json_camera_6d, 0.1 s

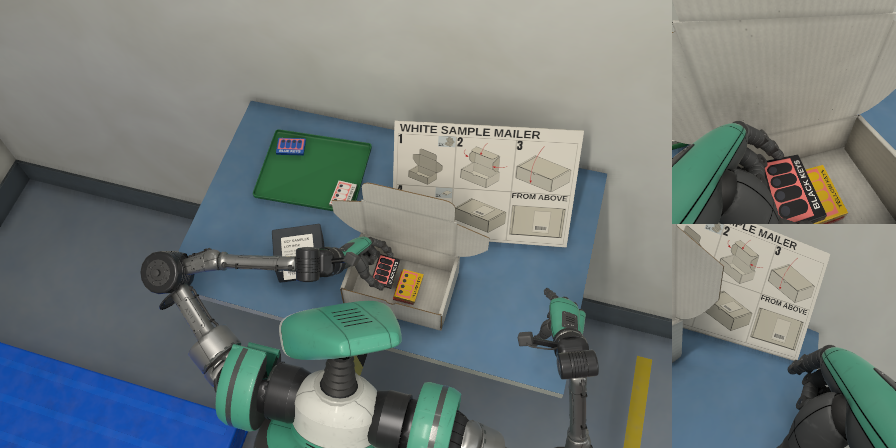R 441 199 1709, -15 19 97, 30 -93 23, 72, tips 15 -12 123, 15 106 124, 6 44 74, -10 40 66, -21 39 60. L 109 104 1826, 64 55 53, -32 83 -46, 48, tips 18 -4 124, 15 -90 125, 6 -45 63, -10 -43 56, -22 -42 51. Base. Camera 1716, -10 -51 -85
{"right": {"position": [0.441, 0.199, 1.709], "rotation": [-0.942, -0.325, -0.086, 0.299, -0.927, 0.227], "gripper": 0.072, "thumb": [0.015, -0.012, 0.123], "index": [0.015, 0.106, 0.124], "middle": [0.006, 0.044, 0.074], "ring": [-0.010, 0.040, 0.066], "little": [-0.021, 0.039, 0.060]}, "left": {"position": [0.109, 0.104, 1.826], "rotation": [0.694, -0.123, -0.710, -0.324, 0.827, -0.460], "gripper": 0.048, "thumb": [0.018, -0.004, 0.124], "index": [0.015, -0.090, 0.125], "middle": [0.006, -0.045, 0.063], "ring": [-0.010, -0.043, 0.056], "little": [-0.022, -0.042, 0.051]}, "base": [0.000, 0.000, 0.000]}

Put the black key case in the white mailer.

{"right": {"position": [0.441, 0.199, 1.709], "rotation": [-0.942, -0.325, -0.088, 0.299, -0.927, 0.227], "gripper": 0.071, "thumb": [0.015, -0.012, 0.123], "index": [0.016, 0.106, 0.124], "middle": [0.006, 0.043, 0.074], "ring": [-0.010, 0.040, 0.066], "little": [-0.021, 0.038, 0.060]}, "left": {"position": [0.154, 0.120, 1.840], "rotation": [0.687, -0.124, -0.716, -0.332, 0.823, -0.461], "gripper": 0.033, "thumb": [0.017, -0.014, 0.124], "index": [0.016, -0.080, 0.125], "middle": [0.006, -0.045, 0.063], "ring": [-0.010, -0.043, 0.055], "little": [-0.022, -0.042, 0.051]}, "base": [0.000, 0.000, 0.000]}
